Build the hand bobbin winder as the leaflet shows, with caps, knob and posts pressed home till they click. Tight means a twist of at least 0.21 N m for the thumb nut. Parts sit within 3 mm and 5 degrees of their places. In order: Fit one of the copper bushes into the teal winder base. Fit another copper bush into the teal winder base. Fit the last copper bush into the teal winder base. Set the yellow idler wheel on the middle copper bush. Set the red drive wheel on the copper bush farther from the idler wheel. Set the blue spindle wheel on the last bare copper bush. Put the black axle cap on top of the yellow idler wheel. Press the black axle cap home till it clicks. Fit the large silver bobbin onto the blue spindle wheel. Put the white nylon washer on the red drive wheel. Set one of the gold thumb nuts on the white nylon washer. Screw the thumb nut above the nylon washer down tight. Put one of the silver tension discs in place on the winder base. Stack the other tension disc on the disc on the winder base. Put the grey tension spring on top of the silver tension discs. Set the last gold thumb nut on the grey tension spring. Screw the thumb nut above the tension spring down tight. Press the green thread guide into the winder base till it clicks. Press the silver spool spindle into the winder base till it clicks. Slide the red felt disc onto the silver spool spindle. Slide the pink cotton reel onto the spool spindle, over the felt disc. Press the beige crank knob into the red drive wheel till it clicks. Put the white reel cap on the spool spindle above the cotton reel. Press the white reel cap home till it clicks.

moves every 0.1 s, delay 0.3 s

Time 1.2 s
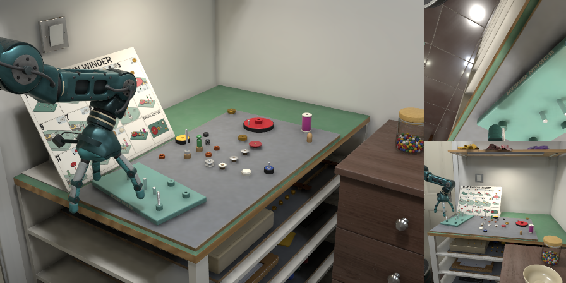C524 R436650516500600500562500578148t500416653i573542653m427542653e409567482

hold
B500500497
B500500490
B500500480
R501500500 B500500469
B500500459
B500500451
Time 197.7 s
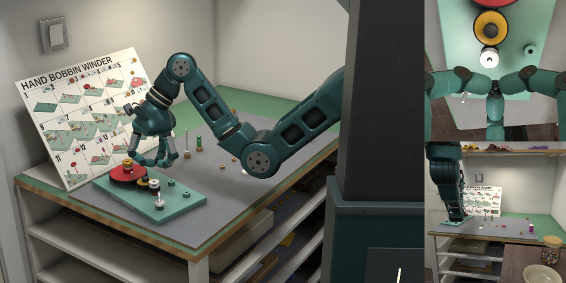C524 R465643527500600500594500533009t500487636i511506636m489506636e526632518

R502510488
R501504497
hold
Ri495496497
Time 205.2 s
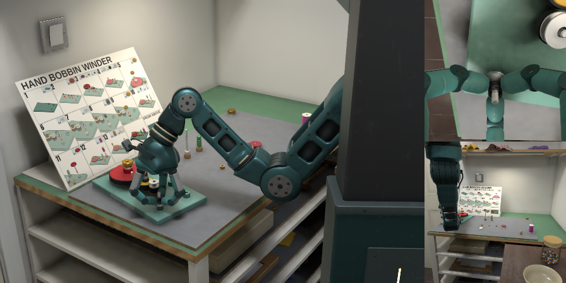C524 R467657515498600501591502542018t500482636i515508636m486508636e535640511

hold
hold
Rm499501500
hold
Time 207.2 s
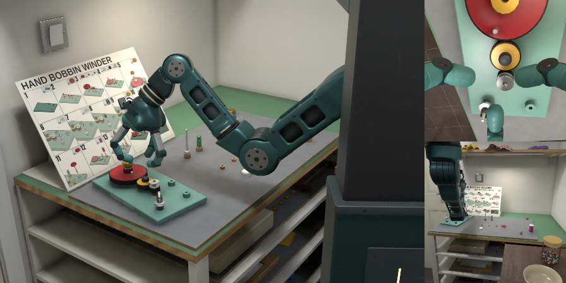C524 R454642541487599498598513514043t500470636i526515636m474515636e525629525

R495498551501513505500
R498498551501514505500
R501498552501513506500
R503498552501513505500
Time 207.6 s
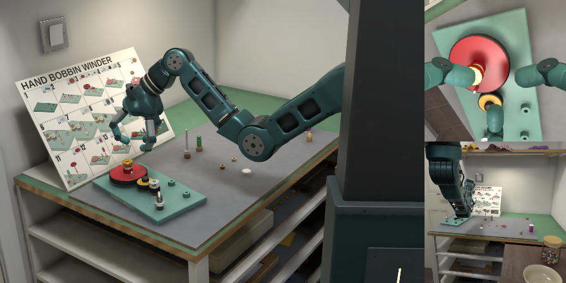C524 R450641564480598501598520493043t500470636i526515636m474515636e526625534

R506498551502513505500
R508498551502512505500
R511499550502512504500
R513498550502512504500
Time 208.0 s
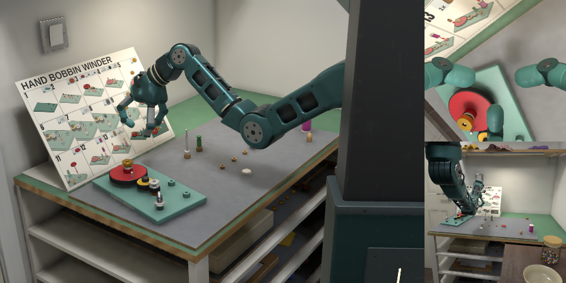C524 R451640587473596506593527475043t500470636i526515636m474515636e528622543

R516498549502512504500
R518497548502512504500
R520498547503512504500
R522498547503512504500
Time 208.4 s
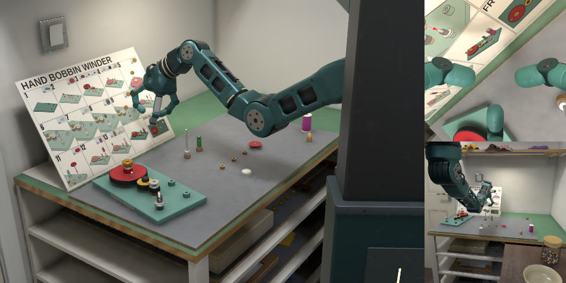C524 R456639609469594513585534459043t500470636i526515636m474515636e532618551

R524498546503511504500
R526498544503511503500
R527498543503511503500
R529498542503511503500
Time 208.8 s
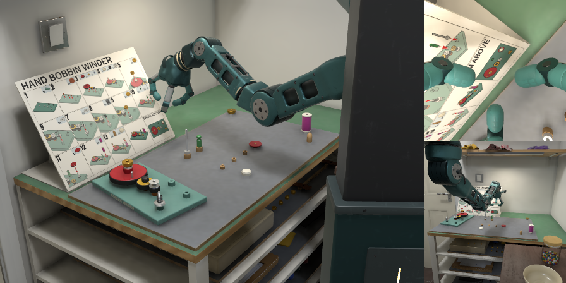C524 R466638630467592522574540446043t500470636i526515636m474515636e536614558

R531497540503511503500
R533497539504511503500
R534497538504511502500
R536497537504511502500
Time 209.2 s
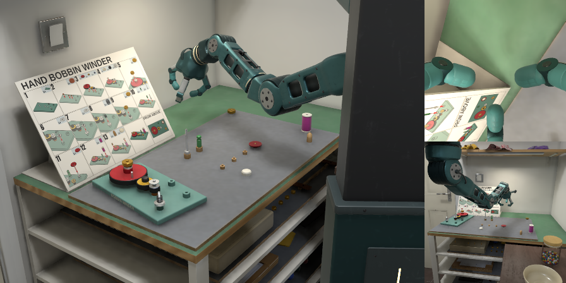C524 R478637648467589531563545437043t500470636i526515636m474515636e542610565

R538497535504510502500
R539498534503510502500
R539500532503510502500
R539505529504510502500
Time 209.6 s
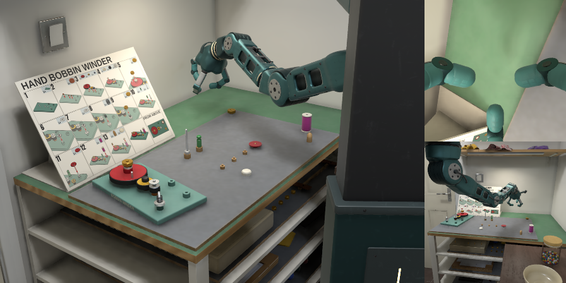C524 R494636665470586541551551430043t500470636i526515636m474515636e548607570

R530514521503507501500
R518523512502504500500
R508519505
hold
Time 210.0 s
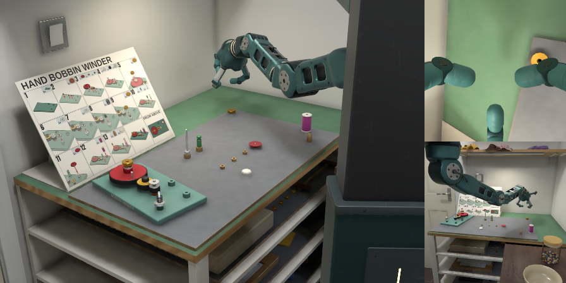C524 R510639677474584548539555426043t500470636i526515636m474515636e554604574

hold
hold
hold
hold
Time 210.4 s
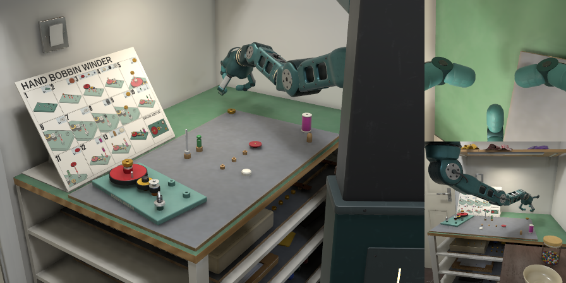C524 R512644679475583550538556426043t500470636i526515636m474515636e555604575

R500502500
R500508500e500507500
R500515500e500516500
R500522500e499521500
R500525501e499521500
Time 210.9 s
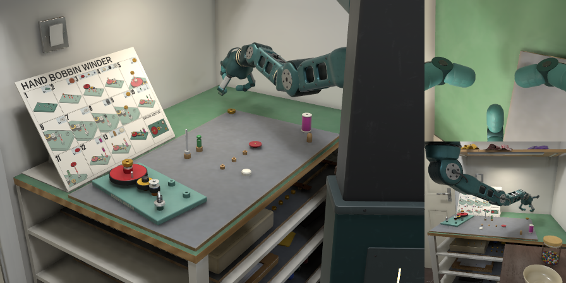C524 R512645679474583550538556426043t500470636i526515636m474515636e555605575

R500524500e500521500
R500519500e500521500
R500511500e500518500
R500504500500501500500e500509500
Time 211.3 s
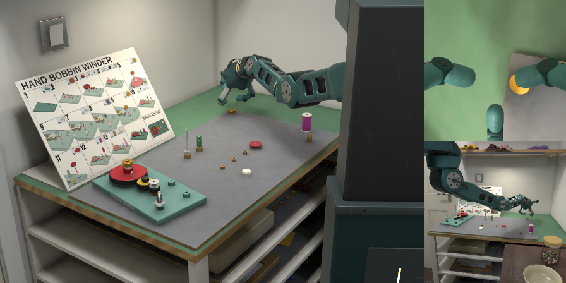C524 R512654679475583549538556426043t500470636i526515636m474515636e555612575

hold
hold
hold
hold
